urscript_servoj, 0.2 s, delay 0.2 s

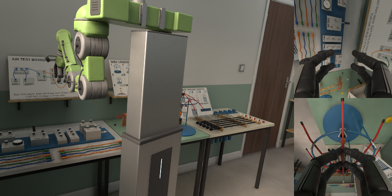R joints 54 10 33 86 104 139 76, 303 -661 301, -13 -46 -88, 97 -26 0, 0, tips 18 -7 146, 18 8 146, -18 7 146, -18 -7 146. L joints -10 -7 84 60 116 153 -65, 555 113 420, 37 -7 -93, 91 -16 37, 40, tips 18 28 147, 18 -28 146, -18 -28 147, -18 28 146. Torso joints 759. Base. Camera -749 704 639, 68 -70 -22, -70 -71 7
servoj([0.9428, 0.1672, 0.5780, 1.5037, 1.8069, 2.4324, 1.3321]) # right
rq_move(255) # right
set_thumb([0.018, -0.007, 0.146]) # right
set_index([0.018, 0.008, 0.146]) # right
set_middle([-0.018, 0.007, 0.146]) # right
set_ring([-0.018, -0.007, 0.146]) # right
servoj([-0.1725, -0.1270, 1.4725, 1.0434, 2.0165, 2.6749, -1.1303]) # left
rq_move(174) # left
set_thumb([0.018, 0.028, 0.147]) # left
set_index([0.018, -0.028, 0.146]) # left
set_middle([-0.018, -0.028, 0.147]) # left
set_ring([-0.018, 0.028, 0.146]) # left
set_torso([0.759])
set_base([0.000, 0.000, 0.0000])

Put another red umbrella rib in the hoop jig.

servoj([0.9452, 0.1773, 0.5474, 1.5022, 1.8290, 2.3998, 1.3719]) # right
set_thumb([0.018, 0.006, 0.139]) # right
set_index([0.018, -0.011, 0.136]) # right
set_middle([-0.018, -0.012, 0.136]) # right
set_ring([-0.018, 0.011, 0.137]) # right
